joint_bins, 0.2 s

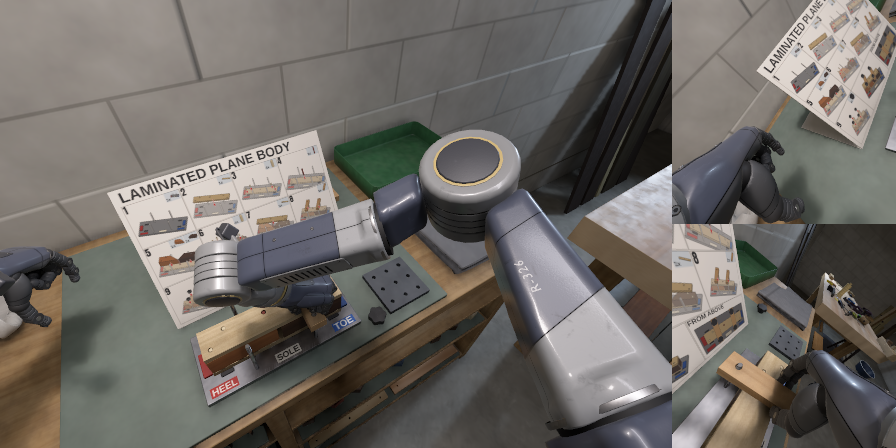R joints -17 94 -112 78 80 -102 155, 418 54 114, 4 1 -100, 51 -86 1, 26, tips 16 26 124, 23 67 125, 7 67 125, -10 43 56, -22 42 51. L joints 103 67 -74 106 73 -74 -4, 392 459 182, 0 0 -100, -100 0 0, 44, tips 15 -6 124, 15 -87 125, 6 -44 74, -10 -40 66, -21 -39 59. Torso joints 642. Base. Head 0 46. Camera 113 3 645, 69 0 -72, 0 -100 0

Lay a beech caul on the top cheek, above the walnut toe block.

128 128 129 127 128 127 127 30 128 125 130 128 128 128 128 129 129 128 128 128 128 128 128 128 128 128 128 128 128 128 118 128 128 128 128 128 128 128 128 128 128 128 128 128 128 128 128 128 128 128 128 128
